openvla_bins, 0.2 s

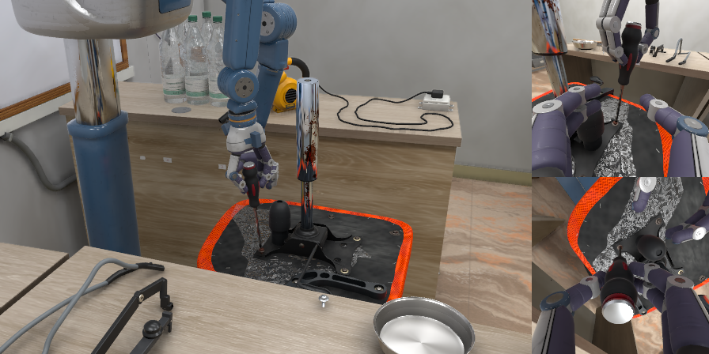R -31 14 1235, 12 89 44, 75 -37 54, 25, tips 0 -24 145, 12 18 146, -12 18 146. L -27 10 1335, 8 54 -84, -100 5 -6, 50, tips 0 34 145, 12 -33 147, -12 -33 147. Camera 1364, -2 -91 -42

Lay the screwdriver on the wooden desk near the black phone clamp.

128 127 127 128 128 128 21 128 128 128 128 128 128 128 128 128 128 128 128 128 128 128 101 128 128 128 128 128 128 128 128 128
